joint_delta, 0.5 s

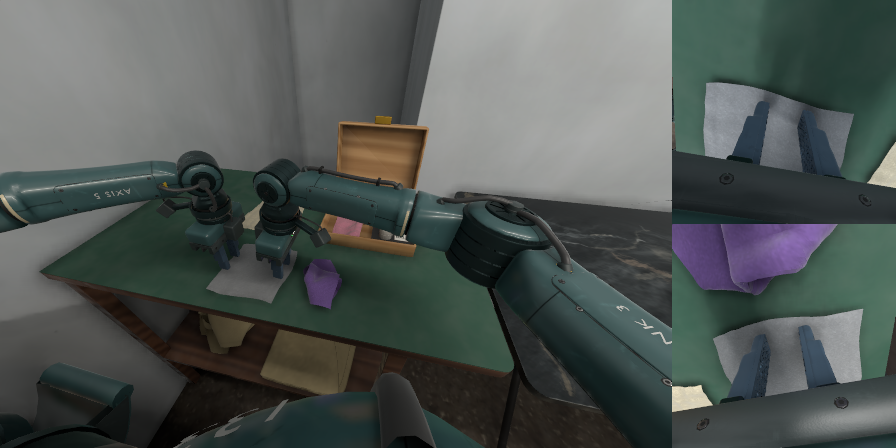R joints 86 -17 -87 65 86 -85 -8, 401 204 28, 0 14 -99, -100 -1 0, 29. L joints 101 70 -105 115 -91 88 135, 398 329 28, -1 7 -100, 100 0 -1, 29. Torso joints 267. Base. Head 13 39. Camera 113 19 406, 76 17 -63, 22 -98 0

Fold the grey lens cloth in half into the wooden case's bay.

R492499494498494507499500 L511497471500495481502500 B500500500 E501500
